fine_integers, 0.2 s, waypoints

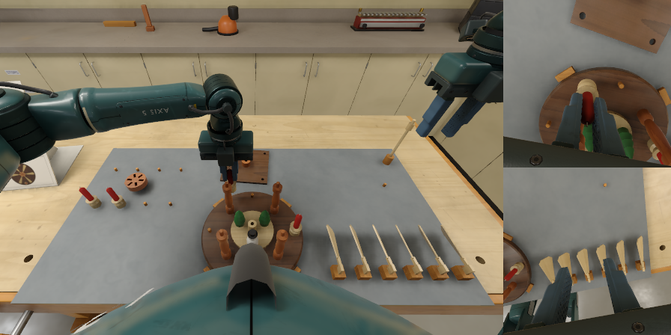R 420 -333 291, 0 0 -100, -1 -100 0, 36. L 454 53 126, -1 1 -100, 0 -100 -1, 13. Base. Head 0 47. Camera 109 0 524, 68 0 -73, 0 -100 0
42031,-33331,29068,31410,-115,15,3642,45363,5270,12581,-31354,41,113,1283,0,0,0,-8,8213

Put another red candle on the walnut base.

42020,-33335,29072,31419,-114,16,3643,45554,1175,12481,-31398,46,40,0,3,0,0,-5,8212
